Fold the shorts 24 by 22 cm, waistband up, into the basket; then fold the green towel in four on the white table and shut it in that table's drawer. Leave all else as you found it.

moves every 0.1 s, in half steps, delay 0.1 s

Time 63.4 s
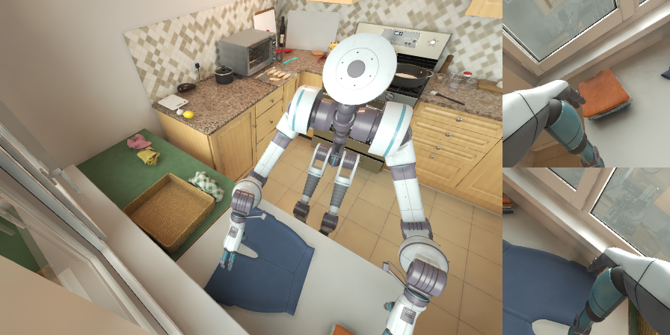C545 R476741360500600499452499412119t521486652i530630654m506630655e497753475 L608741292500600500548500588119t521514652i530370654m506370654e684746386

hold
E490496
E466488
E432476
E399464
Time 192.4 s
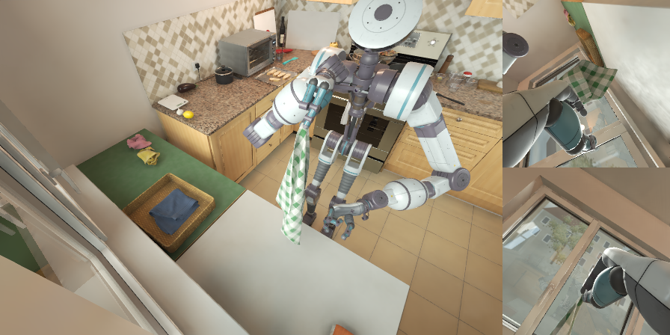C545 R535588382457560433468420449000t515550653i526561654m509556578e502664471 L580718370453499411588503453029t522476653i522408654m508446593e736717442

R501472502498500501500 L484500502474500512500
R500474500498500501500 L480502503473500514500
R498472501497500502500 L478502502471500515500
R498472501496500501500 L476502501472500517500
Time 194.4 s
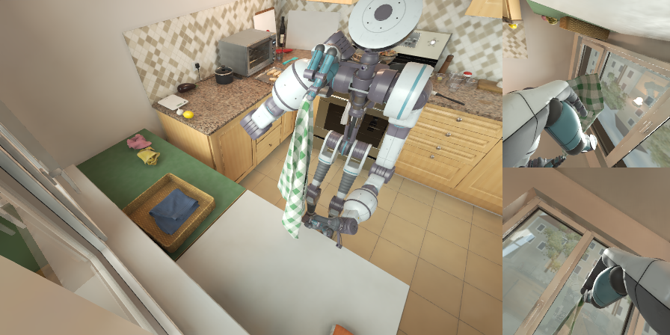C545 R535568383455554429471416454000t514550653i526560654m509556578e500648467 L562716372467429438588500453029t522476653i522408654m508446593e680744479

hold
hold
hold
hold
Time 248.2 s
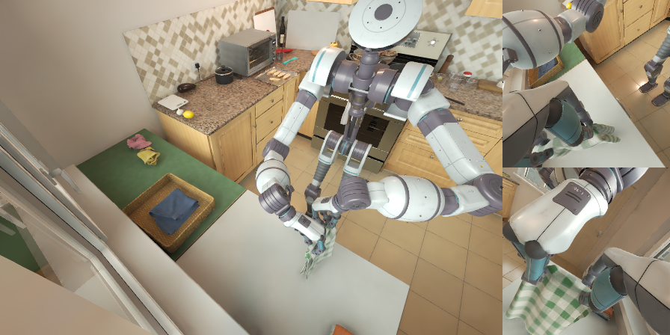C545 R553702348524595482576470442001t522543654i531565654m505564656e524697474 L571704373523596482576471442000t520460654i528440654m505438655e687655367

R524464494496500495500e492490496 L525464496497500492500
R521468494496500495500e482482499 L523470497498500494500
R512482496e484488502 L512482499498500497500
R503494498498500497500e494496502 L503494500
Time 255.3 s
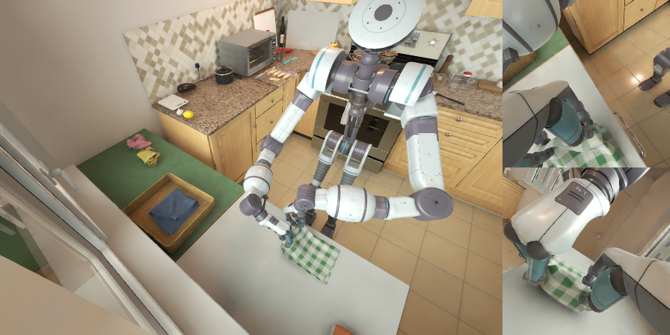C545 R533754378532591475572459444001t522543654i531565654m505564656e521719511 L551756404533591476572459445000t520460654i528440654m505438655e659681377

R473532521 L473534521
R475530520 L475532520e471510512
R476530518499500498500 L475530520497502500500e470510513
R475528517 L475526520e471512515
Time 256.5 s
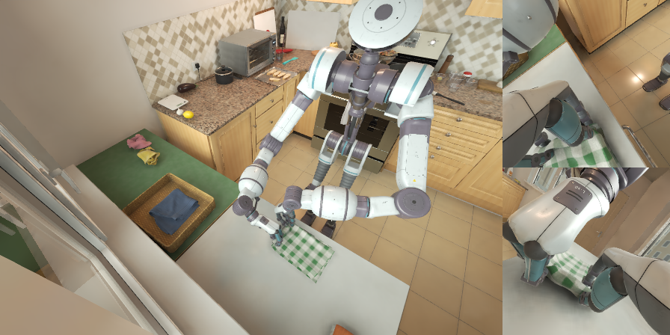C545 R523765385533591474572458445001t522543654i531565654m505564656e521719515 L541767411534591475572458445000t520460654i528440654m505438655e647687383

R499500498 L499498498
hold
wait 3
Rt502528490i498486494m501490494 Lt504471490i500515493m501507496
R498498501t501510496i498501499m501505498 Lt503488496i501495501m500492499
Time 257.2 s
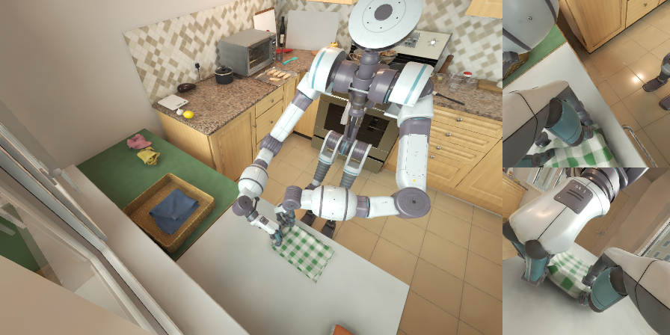C545 R523766385533591474572458445001t522543654i531565654m505564656e521719515 L541767411534591475572458445000t520460654i528440654m505438655e647687383

Rt499487500i499516501m501518500 Lt502511500i502478502m500478501
Rt499477500i500527500m501531501 Lt502521501i503471501m500471502
Rt499474500i500526500m500525499 Lt501526501i502474500m501479500
Rt500486500m500514498 Lt500514500i501483499m500486499
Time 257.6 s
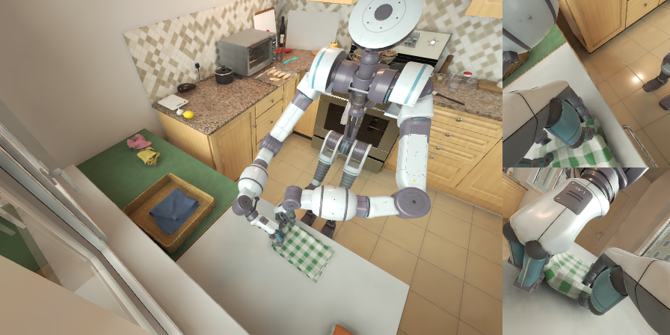C545 R523765385533591474572458445025t521535653i530579655m506581656e521719515 L541767411534591475572458445025t522466653i529422656m505419655e647687383

Ri500506500m500503498 Lt500504499i500493499
Ri500501500 Lt500499500m500497500
R500502500t500498500
hold
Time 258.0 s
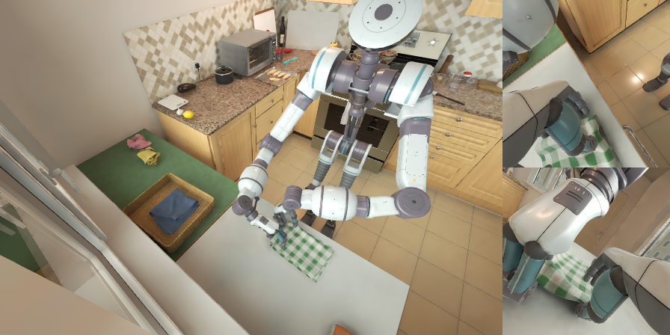C545 R523765385533591474572458445052t521522653i530595654m506595654e521719515 L541767411534591475572458444052t522479653i530407655m506406655e647687383

Li500498500
hold
R500500500t501498500 L497498500
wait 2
R498498501t500498501 Li500501500
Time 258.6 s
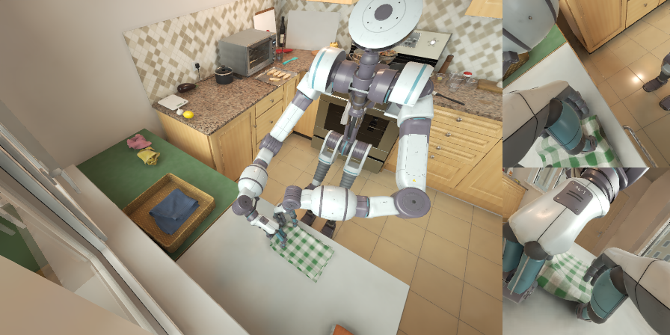C545 R523765385533591474572458445053t521522653i530595654m506595654e521719515 L541767411534591475572458445053t522478654i530405655m506406655e647687383

Rt500498501 L500498500
hold
L498498501
R500498500
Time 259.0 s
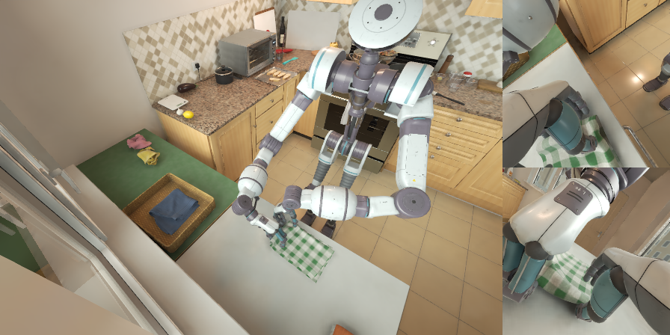C545 R523765386533591474572458445054t521520654i530595654m506595654e520719515 L541767411534591475572458445052t522478654i530406655m506406655e647687383

hold
Rt500501500
L500498500
R498498501
L498498501
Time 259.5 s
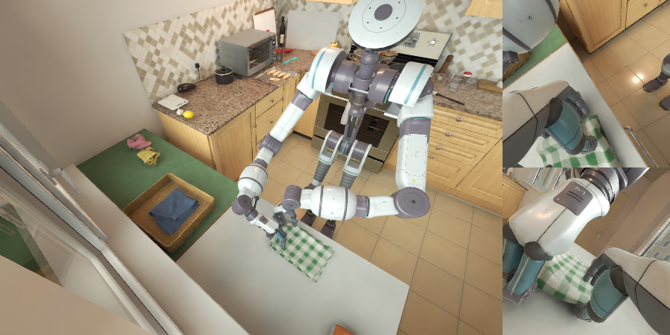C545 R523764386533591474572458445054t521520654i530595654m506595654e520719515 L541766411534591475572458445052t522479654i530406655m506406655e646687383

hold
R500500500
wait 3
R489498509 L494498505
R481498518 L490494510
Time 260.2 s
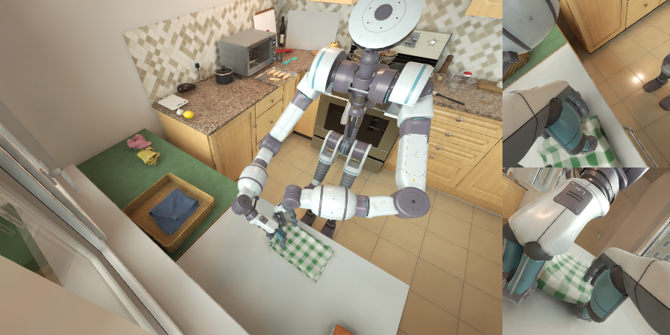C545 R523764386533591474572458445054t522521654i530595654m506595654e520719515 L540766412534591475572458445052t522479654i530406655m506406655e646687383

R473498521 L489490509
R474494518 L494484505500500503500
R474472515504500505500 L502466499503500508500
R477450513509500511500 L509446493507500509500
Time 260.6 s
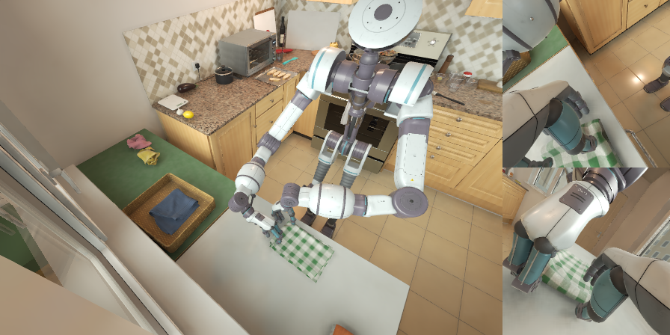C545 R518763389533591474572458445054t522521654i530595654m506595654e518718518 L538764413533591474572458445052t522479654i530406655m506406655e645686383

R476432511511500514500 L514430489510500513500
R475430510510500513500 L519428488510498513500e549474475
R470442511510510510500e464476518 L522442483508496514500
R469458509509522508500e472484529 L524456479504496515500
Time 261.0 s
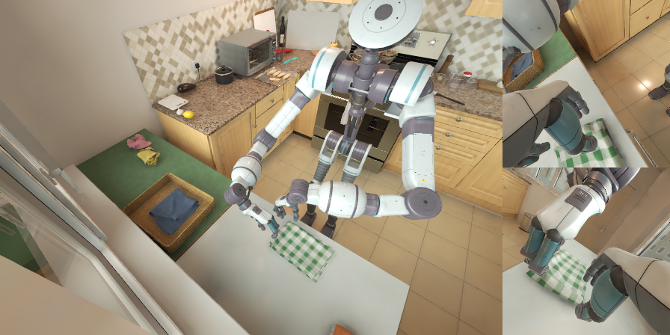C545 R512750392525595480575468442054t522521654i530595654m506595654e511713520 L541751411525595480576468443052t522479654i530406655m506406655e654682378

R468464507509526508500 L532466475502494516500
R468464505507528509500 L535466470502494516500
R464466500507528509500 L542470462502494516500
R462472500507528509500 L546472459504494518500
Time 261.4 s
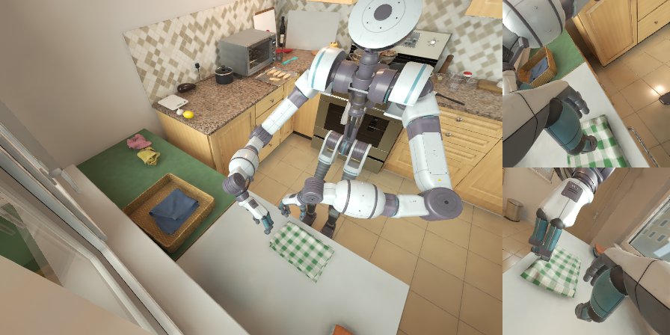C545 R504742394515597483565477427053t522521654i530595654m506595654e506710526 L546742406514598483581479445052t522479654i530406655m506406655e668680376

R458472495507526509500 L550476453504492518500
R457478493507526509500 L553480451502492516500
R455482492507528509500 L557482446502494516500e595474502
R454486490507528509500 L562486439502494516500e598470505
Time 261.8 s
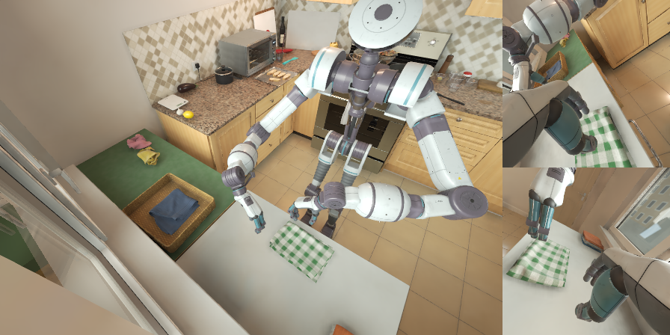C545 R495736393505599486550486415053t522521654i530595654m506595654e502707528 L557737397502599485586490449052t522479654i530406655m506406655e687677375

R452490487509526511500 L566490436502494516500e601472513
R455494487507524509500 L566496438502494516500e594474516
R471496492503516508500 L542498460500496510500
hold
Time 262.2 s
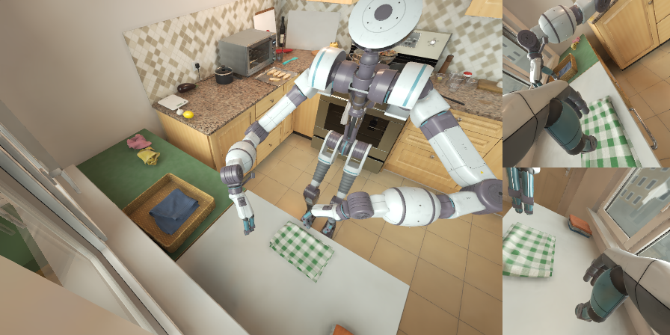C545 R485734391497600492533494406053t522521654i530595654m506595654e500704526 L570734384491599486588502453052t522479654i530406655m506406655e708671378

R497500500 L497498500500500500500
R497500500500500500500 L496498501
hold
B494500500
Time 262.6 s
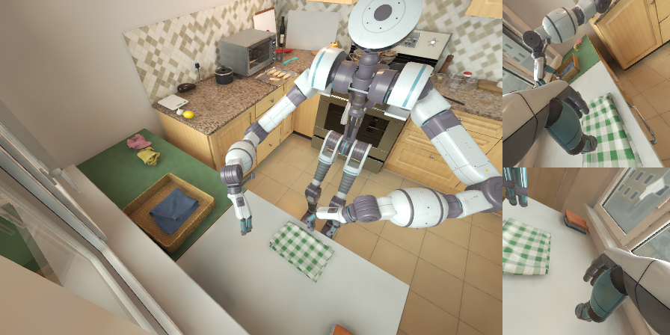C545 R483734391495600492530494405053t522521654i530595654m506595654e499704526 L572734382489598486589503454052t522479654i530406655m506406655e711670378

B483500500
B471500500
B460500500
B450500500
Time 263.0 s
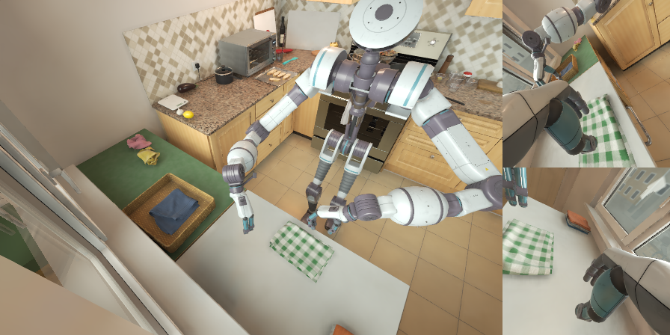C545 R486735395495600493530495405053t522521654i530595654m506595654e503704530 L575735386490599487589503454052t522479654i530406655m506406655e714670383

B442500500
B438500500
B435500499
B434500499
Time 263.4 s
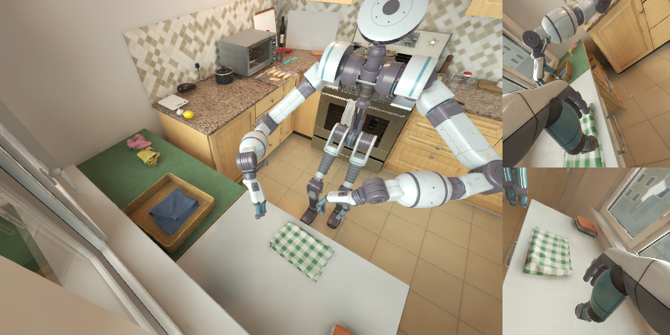C545 R502734414495600493530495405053t522521654i530595654m506595654e518704549 L590734406489599486589503454052t522479654i530406655m506406655e729670402

B436500500
B440500500
R499502498 B446500500
B453500500
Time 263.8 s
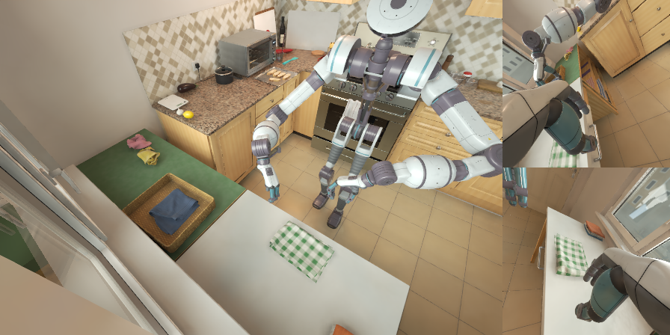C545 R518733437495600492530494405053t522521654i530595654m506595654e535704571 L607734429489598486589503454052t522479654i530406655m506406655e746670424

B463500500
B475500500
B487500500
hold
